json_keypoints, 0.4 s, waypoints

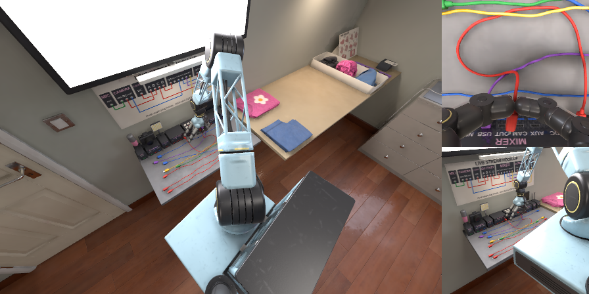R 654 -325 71, 3 2 -100, 21 98 3, 0, tips 0 -13 158, 30 114 165, 0 9 160, -30 119 162. Base. Camera -9 150 994, 41 -42 -81, -72 -69 0
{"arm": {"points": [649.9, -327.3, 191.1, 651.5, -334.6, 70.9, 655.8, -315.0, 71.5], "thumb": [0.0, -12.9, 157.9], "index": [30.3, 114.2, 165.0], "middle": [0.0, 9.0, 160.4], "ring": [-30.3, 119.0, 162.0]}, "base": [0.0, 0.0, 0.000]}

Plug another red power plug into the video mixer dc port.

{"arm": {"points": [684.3, -280.2, 153.7, 686.4, -287.3, 33.5, 689.3, -267.5, 34.0], "thumb": [0.0, -10.0, 156.2], "index": [30.3, 114.4, 165.6], "middle": [0.0, 3.7, 157.7], "ring": [-30.3, 118.0, 163.0]}, "base": [-0.2, 0.0, -0.001]}
